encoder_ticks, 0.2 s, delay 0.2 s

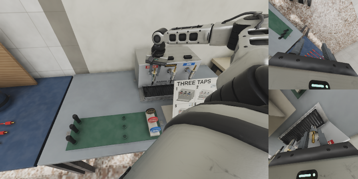R joints 102 80 -117 91 92 -75 69, 397 -477 943, 0 0 -100, 85 52 0, 32. L joints 117 78 -88 121 110 -111 46, 320 330 1159, 1 0 -100, 0 100 0, 61. Torso joints 467. Base. Head -42 47. Camera 99 -52 1340, 51 -45 -73, -66 -75 0
3211,2953,713,3087,3097,1198,2838,32,3382,2938,1041,3422,3298,790,2572,61,467,0,0,2048,1575,2584

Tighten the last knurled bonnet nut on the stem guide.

3180,2951,745,3083,3090,1194,3402,0,3362,2938,1060,3422,3295,787,2573,61,468,0,0,2048,1576,2583
